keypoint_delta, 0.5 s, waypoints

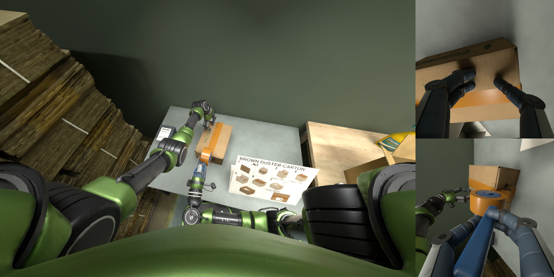R -28 706 233, 16 54 82, 3 83 -55, 11, tips 0 -12 144, 12 12 145, -12 21 145. L 21 821 581, 10 99 -13, 62 4 78, 30, tips 0 24 145, 12 -23 146, -12 -23 147. Base. Head 0 60. Camera 963, 0 87 50, 100 0 0

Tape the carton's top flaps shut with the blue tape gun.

R506485517499520487498501498t500518491i500490496m500474491 L500509499499501499493498492t500505501i500500500m500500500 B500500500
